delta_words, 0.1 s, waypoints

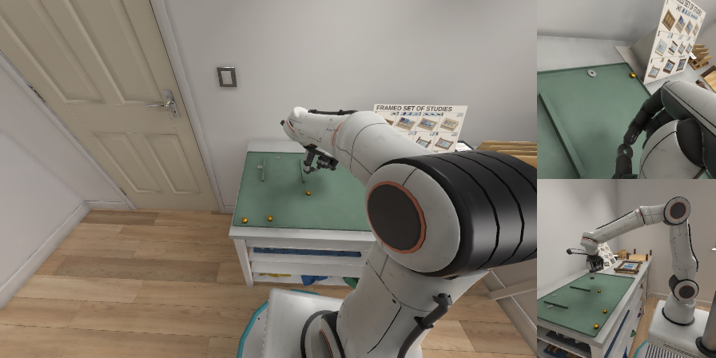R 204 518 566, 0 100 0, 89 0 46, 7, tips 25 45 155, 25 83 157, 9 63 92, -14 60 82, -31 59 74. Base. Camera 609, 0 71 71, 100 0 0

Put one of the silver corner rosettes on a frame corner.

R left 1 up 11 tipaway 0 close 7t501504498i501496498m500499501r500500500l501500500 B500500500
